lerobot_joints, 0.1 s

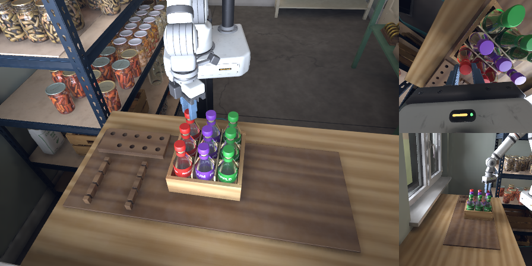R joints 3 20 122 0 37 54, 492 -26 186, 1 0 -100, 84 54 1, 28. Torso joints 536. Camera 1067 11 702, -69 -1 -73, 4 100 -5
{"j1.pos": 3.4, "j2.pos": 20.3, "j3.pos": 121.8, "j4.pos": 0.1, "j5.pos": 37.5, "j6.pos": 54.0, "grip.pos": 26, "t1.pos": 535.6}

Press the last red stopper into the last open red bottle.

{"j1.pos": 3.4, "j2.pos": 20.3, "j3.pos": 121.9, "j4.pos": 0.1, "j5.pos": 37.4, "j6.pos": 54.0, "grip.pos": 43, "t1.pos": 535.7}
